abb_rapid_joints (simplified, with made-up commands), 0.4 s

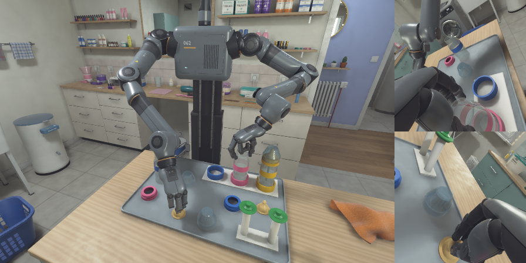R joints 59 24 -92 66 39 -28 50, 632 26 49, 0 0 -100, 82 57 0, 5, tips 17 36 124, 24 56 125, 6 59 125, -13 40 64. L joints -2 66 -23 125 78 -55 -38, 421 225 147, 0 1 -100, -34 94 1, 44, tips 17 -14 124, 26 -74 125, 6 -75 124, -13 -42 58. Torso joints 833. Camera 1073 185 550, -88 -19 -44, -21 98 0
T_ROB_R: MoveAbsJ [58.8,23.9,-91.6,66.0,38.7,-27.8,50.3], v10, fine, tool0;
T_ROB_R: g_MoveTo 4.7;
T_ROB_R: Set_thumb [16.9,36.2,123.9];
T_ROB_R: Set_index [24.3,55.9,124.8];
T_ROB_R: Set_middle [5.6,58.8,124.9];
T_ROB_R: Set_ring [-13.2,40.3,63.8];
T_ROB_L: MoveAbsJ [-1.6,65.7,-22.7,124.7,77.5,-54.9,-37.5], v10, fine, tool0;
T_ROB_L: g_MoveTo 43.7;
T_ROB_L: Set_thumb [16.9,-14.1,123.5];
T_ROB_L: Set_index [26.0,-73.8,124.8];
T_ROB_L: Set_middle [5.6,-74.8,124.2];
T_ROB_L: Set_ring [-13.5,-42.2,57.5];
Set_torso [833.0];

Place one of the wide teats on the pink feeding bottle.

T_ROB_R: MoveAbsJ [58.7,24.0,-91.6,66.0,38.7,-27.8,50.4], v10, fine, tool0;
T_ROB_R: g_MoveTo 0.0;
T_ROB_R: Set_thumb [17.5,42.8,122.2];
T_ROB_R: Set_index [24.3,52.9,123.9];
T_ROB_R: Set_middle [5.6,55.1,123.3];
T_ROB_R: Set_ring [-13.2,41.3,59.9];
T_ROB_L: MoveAbsJ [-1.4,67.2,-20.7,126.5,79.2,-56.1,-36.2], v30, fine, tool0;
T_ROB_L: g_MoveTo 46.7;
T_ROB_L: Set_thumb [16.8,-12.0,123.6];
T_ROB_L: Set_index [26.0,-75.1,124.9];
T_ROB_L: Set_middle [5.6,-76.0,124.3];
T_ROB_L: Set_ring [-13.5,-42.1,57.6];
